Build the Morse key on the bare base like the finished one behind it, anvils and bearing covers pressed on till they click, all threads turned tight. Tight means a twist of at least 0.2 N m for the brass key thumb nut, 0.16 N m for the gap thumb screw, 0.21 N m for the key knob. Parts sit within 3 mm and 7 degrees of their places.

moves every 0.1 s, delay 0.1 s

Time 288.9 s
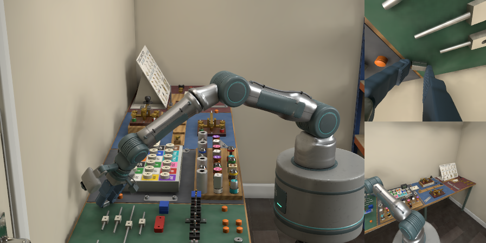C520 R428729661451585521438483423033e539634682

hold
hold
hold
R501488501
R501476501
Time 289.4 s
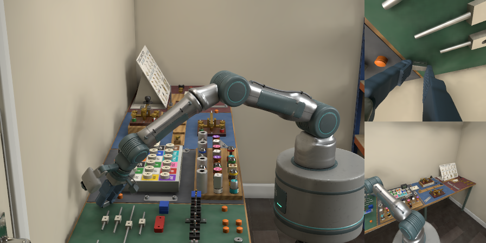C520 R428729661451585521438483423029e539633682

R502458501
R503446502
R506438506500498500500
R512439514500496500500
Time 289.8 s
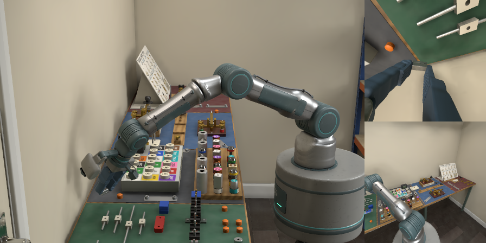C520 R428711661451584521438483423029e544622685

R523450526500492501500
R533463537500489502500
R540477545500487503500
R543486548500486502500
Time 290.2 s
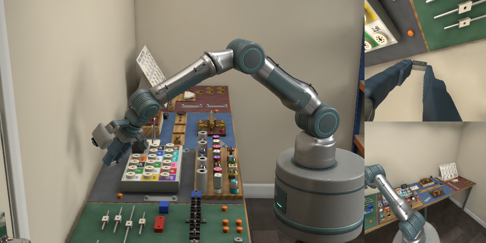C520 R439692672446583514450481416029e559599697

R544492548501486502500
R543492547501486502500
R541492544500486502500
R538493542500487501500
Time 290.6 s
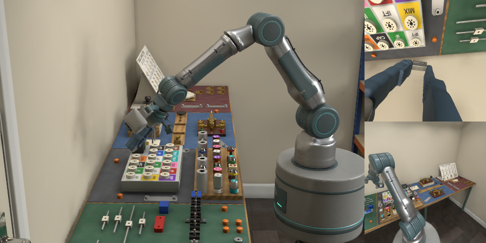C520 R454689689441581504467480408029e573587707

R533494536500490501500
R526495528500492501500
R522495522500492501500
R521496521500492501500
